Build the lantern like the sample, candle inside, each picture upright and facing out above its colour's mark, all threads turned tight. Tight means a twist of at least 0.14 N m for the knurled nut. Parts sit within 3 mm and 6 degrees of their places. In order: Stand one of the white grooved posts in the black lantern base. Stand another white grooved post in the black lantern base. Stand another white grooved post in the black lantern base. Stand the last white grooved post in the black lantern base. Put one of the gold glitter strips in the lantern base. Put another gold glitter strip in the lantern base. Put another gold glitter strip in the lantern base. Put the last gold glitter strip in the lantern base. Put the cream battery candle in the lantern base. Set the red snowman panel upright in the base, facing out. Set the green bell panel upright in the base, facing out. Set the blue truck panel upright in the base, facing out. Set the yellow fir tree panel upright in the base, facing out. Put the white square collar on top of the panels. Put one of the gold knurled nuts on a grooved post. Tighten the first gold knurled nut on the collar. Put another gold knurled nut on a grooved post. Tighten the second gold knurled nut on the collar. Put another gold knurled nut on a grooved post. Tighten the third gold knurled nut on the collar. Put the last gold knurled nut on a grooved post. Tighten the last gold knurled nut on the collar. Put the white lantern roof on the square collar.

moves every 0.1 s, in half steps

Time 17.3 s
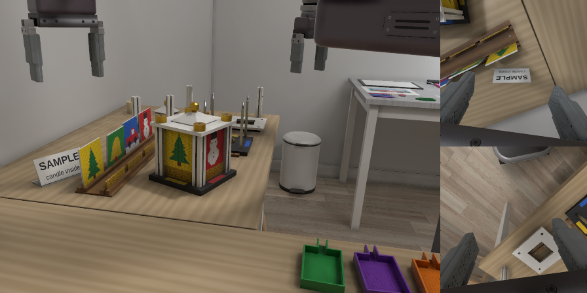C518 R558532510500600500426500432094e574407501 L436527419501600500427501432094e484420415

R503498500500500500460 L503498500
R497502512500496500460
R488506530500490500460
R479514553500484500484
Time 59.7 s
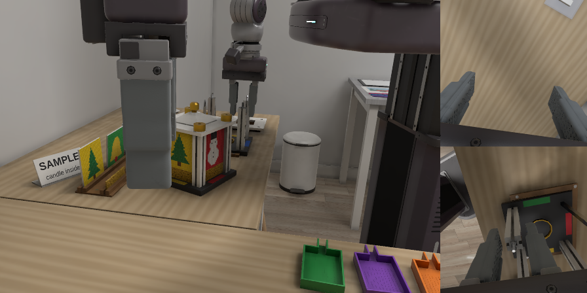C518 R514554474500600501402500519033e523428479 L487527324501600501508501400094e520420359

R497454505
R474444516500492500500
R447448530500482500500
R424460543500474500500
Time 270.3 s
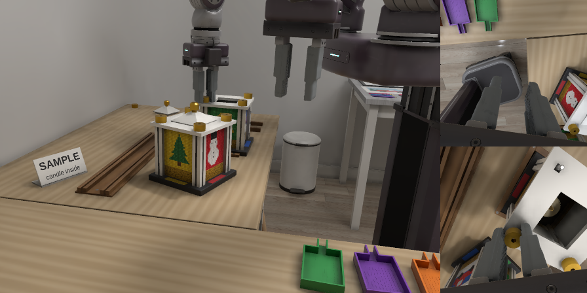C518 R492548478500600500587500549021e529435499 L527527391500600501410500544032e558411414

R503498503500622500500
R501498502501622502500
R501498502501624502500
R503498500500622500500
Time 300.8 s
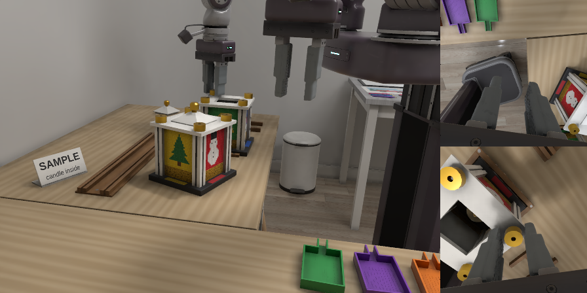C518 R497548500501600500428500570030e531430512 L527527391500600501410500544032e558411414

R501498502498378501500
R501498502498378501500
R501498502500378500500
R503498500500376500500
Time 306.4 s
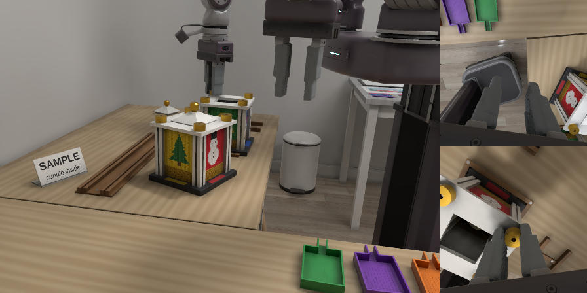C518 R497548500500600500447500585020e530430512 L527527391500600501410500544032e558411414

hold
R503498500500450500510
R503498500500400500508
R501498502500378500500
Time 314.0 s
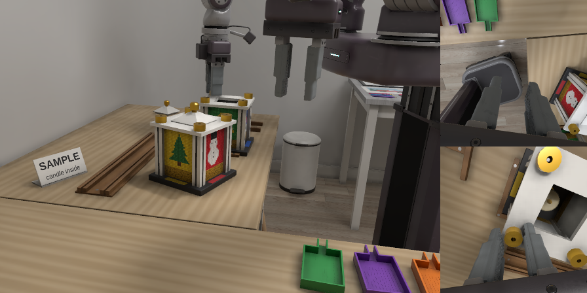C518 R497548500500600500533500406028e530430511 L527527391500600501410500544032e559412414

R501500502500378500500
R501498502500376500500
R503498500500376500500
R504498502500378500500
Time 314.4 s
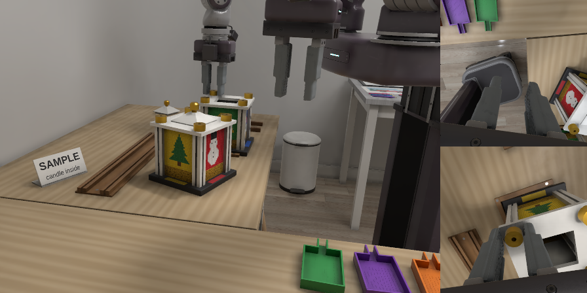C518 R497548500500600500597500478028e530430512 L527527391500600501410500544032e559412414

R501498502500378500500
R501498502500378500500
R501498502501378502500
R501498502500376503500e507504502 Le499500498
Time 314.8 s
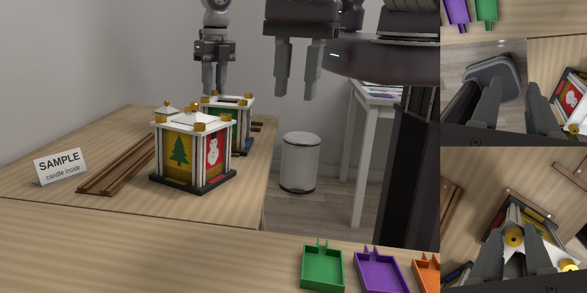C518 R497548500500600500579500562028e530430511 L527527391500600501410500544032e559412414

R503498500500376500500
R503498503500378500500
R501498502500386500500
R501500502500426500500
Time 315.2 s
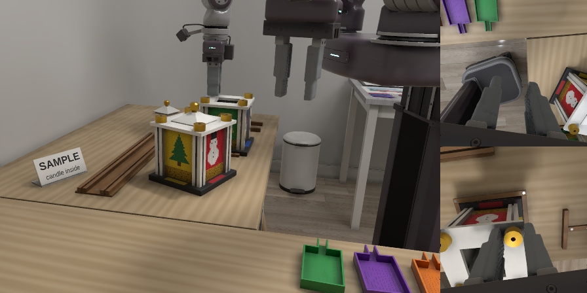C518 R497548500500600500503500600028e530430512 L527527391500600501410500544032e559411414

R501500502500472500500
hold
hold
R503498500498550501487
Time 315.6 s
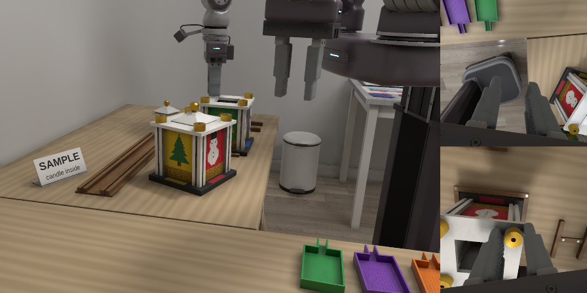C518 R497548500500600500491500600028e530430512 L527527391500600501410500544032e559411414

R503498500498600501500
R501498502500622500500
R501498502500622500500
R501498502500622500493
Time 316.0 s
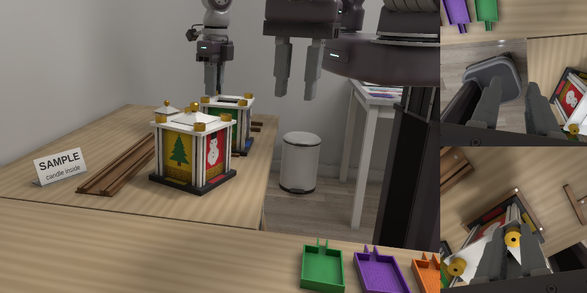C518 R497548500500600500564500577020e530430512 L527527391500600501410500544032e559411414

R501498502500622500504
R501498502500624500500
R501498502500624500500
R501498502498622501500
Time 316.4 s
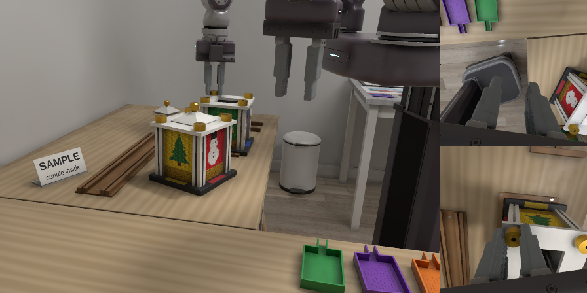C518 R497548500500600500600500498020e530430512 L527527391500600501410500544032e559411414

R501498502498624501500
R501498502498624501500
R501498502500622500500
R503498500500622500500
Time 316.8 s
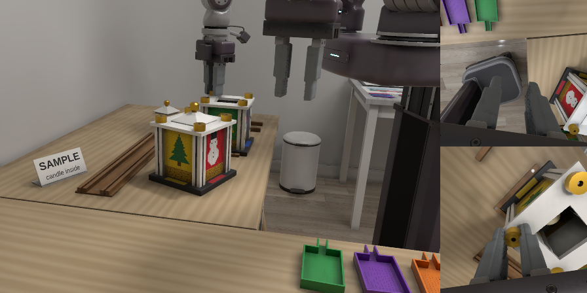C518 R497548500500600500561500421020e530430512 L527527391500600501410500544032e559411414

R503498500498624501500
R503498500498624501500
R503498500500622500500
R503498500500622500500
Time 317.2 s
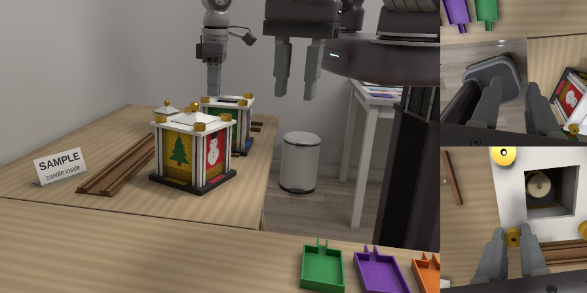C518 R497548500500600500476500403020e530430512 L527527391500600501410500544032e559411414

R501498502498624501500
R501498502498624501500
R501498502498624501500
R501498502498622501500
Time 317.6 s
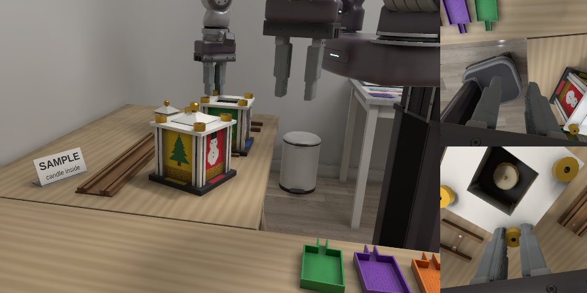C518 R497548500500600500415500448020e530430512 L527527391500600501410500544032e559411414

R501498502498624501500
R501498502498622501500
R501498502500622500500
R501498502500622500500
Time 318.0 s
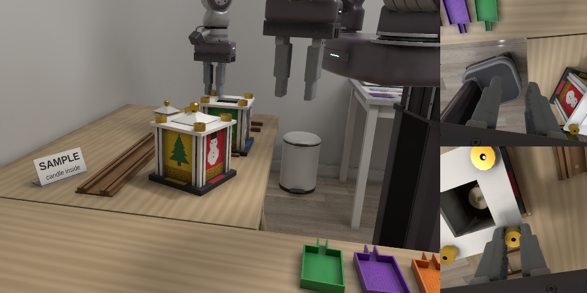C518 R497548500500600500410500544020e530430512 L527527391500600501410500544032e559411414

R501498502500616500500
R501498502500574500500
R501498502500530500500
hold
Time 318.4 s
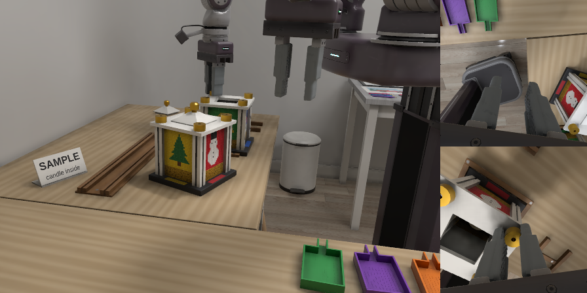C518 R497548500500600500447500585020e530430512 L527527391500600501410500544032e559411414

hold
R501498502500450500510
R501498502500402500508
R503498500500382500500
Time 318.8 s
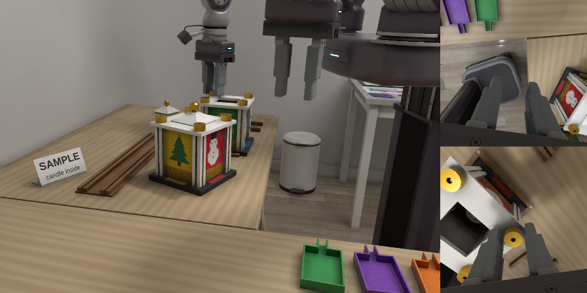C518 R496548500500600500422500562029e530430512 L527527391500600501410500544032e559411414

R504498502500382500500
R504498502500382500500
R501498502500382500500
R501498502500382500500
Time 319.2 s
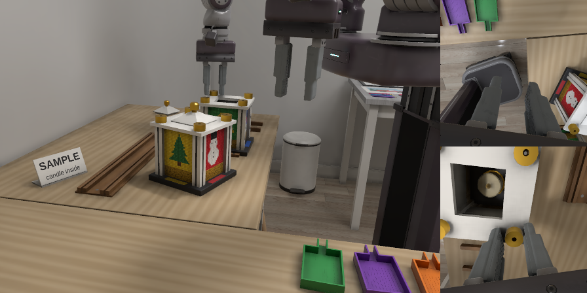C518 R497548500500600500402500481028e530430512 L527527391500600501410500544032e559411414

R501500502500380500500
R501500502500380500500
R501498502500382500500
R504498502500380500500
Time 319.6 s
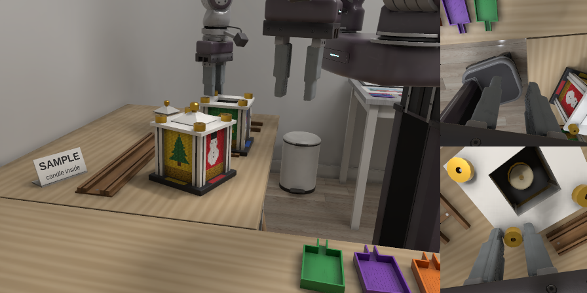C518 R497548500500600500451500413028e530430512 L527527391500600501410500544032e559411414

R504498502500380500500
R501498502500380500500
R501498502500382500500
R501500502500382500500
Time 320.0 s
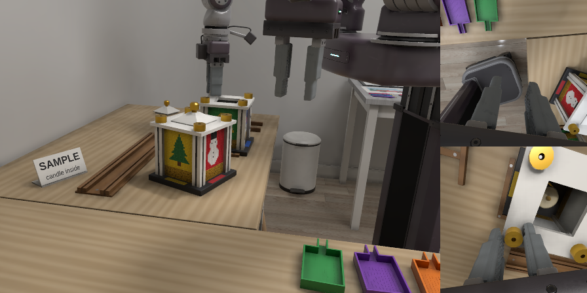C518 R497548500500600500535500406028e530430512 L527527391500600501410500544032e559411414

R501498502500380500500
R501498502500380500500
R503498500501380502500
R503498500501382502500
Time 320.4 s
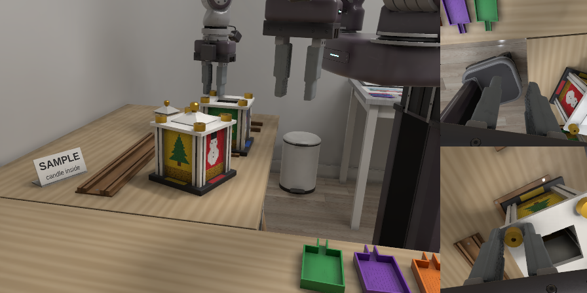C518 R497548500500600500590500456028e530430512 L527527391500600501410500544032e559411414

R501498502500380500500
R501498502500380500500
R501500502500382500500
R501500502500382500500
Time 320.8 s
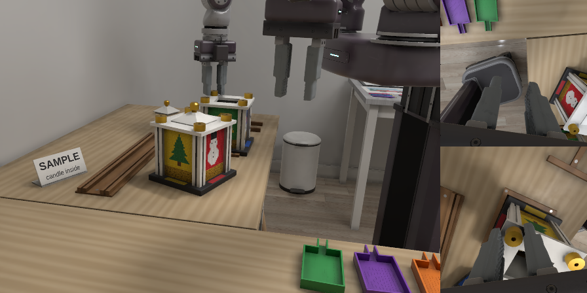C518 R497548500500600500587500550028e530430512 L527527391500600501410500544032e559411414

R501498502500382500500
R503498503501380502500
R504498502500388503500
R503498500498430501500
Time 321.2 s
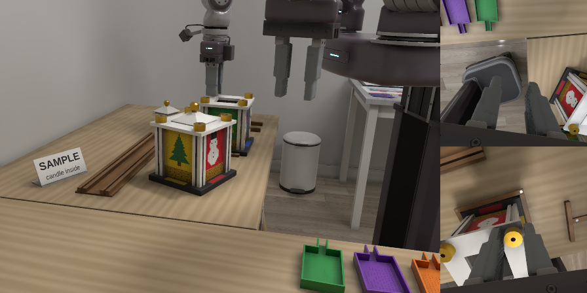C518 R497548500500600500520500598028e530430512 L527527391500600501410500544032e559411414

R501498502500474500500
hold
R501498502500500500500
hold
hold
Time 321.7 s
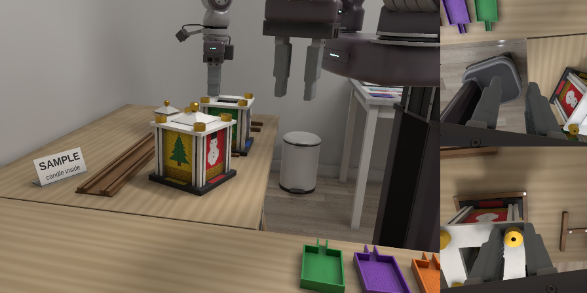C518 R497548500500600500508500600028e530430512 L527527391500600501410500544032e559411414

R501500502500546500485
R501500502500592500500
R501500502500612500500
R501500502500612500500
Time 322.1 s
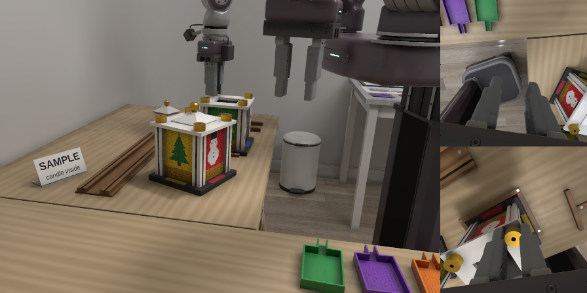C518 R497548500500600500557500582020e530430512 L527527391500600501410500544032e559411414

R501500502498612501500
R501500502498614501490
R501498502500612500500
R501498502500612500500
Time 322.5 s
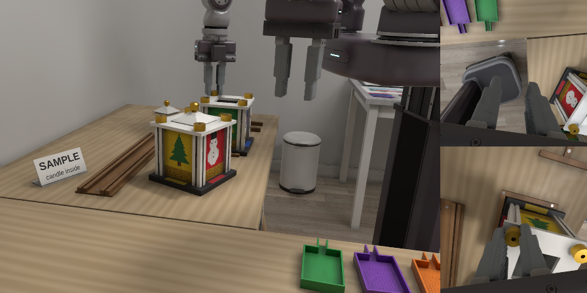C518 R497548500500600500599500515020e530430512 L527527391500600501410500544032e559411414

R501498502500612500500
R503498500500612500500
R503498500498612501500
R503498500498612501500
